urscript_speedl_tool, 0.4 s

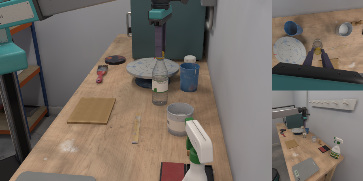R 83 352 1074, 0 100 0, -37 0 -93, 31. Camera 572, -1 43 90, 100 3 0

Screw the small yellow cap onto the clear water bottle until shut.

speedl(in_tool([-0.001, 0.003, 0.013, -0.01, -0.01, 1.19]), a=5)
rq_move(255)
